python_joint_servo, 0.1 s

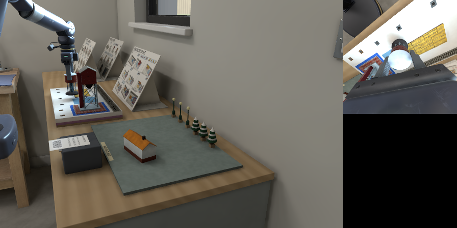R joints -45 38 74 0 68 60, 417 356 154, 0 0 -100, 26 97 0, 56. Torso joints 512. Base. Camera 303 -1121 452, 39 86 -33, 91 -40 1
arm.servo_j([-0.784, 0.665, 1.288, -0.002, 1.182, 1.048])
arm.gripper.move(0.056)
torso.move(0.512)
base.move(0.000, 0.000, 0.000)

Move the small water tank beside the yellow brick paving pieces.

arm.servo_j([-0.708, 0.673, 1.272, -0.013, 1.192, 1.130])
arm.gripper.move(0.051)
